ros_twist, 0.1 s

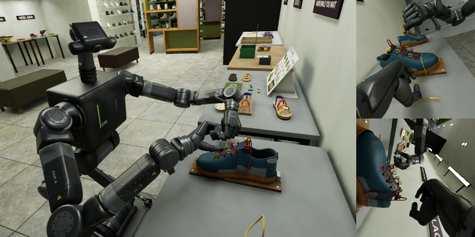R 606 -68 200, 94 27 -21, -22 95 23, 4, tips 18 33 106, 18 61 108, 6 43 74, -10 40 66, -21 39 59. L 568 126 70, -23 -32 -92, -35 91 -23, 5, tips 18 -32 107, 18 -62 108, 6 -43 74, -10 -40 66, -22 -39 59. Base. Camera 668 -660 607, -31 82 -47, 94 32 -6

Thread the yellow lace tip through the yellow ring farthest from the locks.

right_twist: {linear: {x: -0.032, y: -0.010, z: -0.023}, angular: {x: 0.59, y: 0.81, z: 0.01}}
right_gripper: {position: 0.005}
right_thumb: {thumb_x: 0.000, thumb_y: 0.000, thumb_z: 0.000}
right_index: {index_x: 0.000, index_y: 0.000, index_z: 0.000}
right_middle: {middle_x: 0.000, middle_y: 0.000, middle_z: 0.000}
right_ring: {ring_x: 0.000, ring_y: 0.000, ring_z: 0.000}
right_little: {little_x: 0.000, little_y: 0.000, little_z: 0.000}
left_twist: {linear: {x: -0.052, y: 0.023, z: -0.066}, angular: {x: 0.53, y: -0.54, z: -0.64}}
left_gripper: {position: 0.005}
left_thumb: {thumb_x: 0.000, thumb_y: 0.000, thumb_z: 0.000}
left_index: {index_x: 0.000, index_y: 0.000, index_z: 0.000}
left_middle: {middle_x: 0.000, middle_y: 0.000, middle_z: 0.000}
left_ring: {ring_x: 0.000, ring_y: 0.000, ring_z: 0.000}
left_little: {little_x: 0.000, little_y: 0.000, little_z: 0.000}
cmd_vel: {linear: {x: 0.000, y: 0.000}, angular: {z: 0.00}}
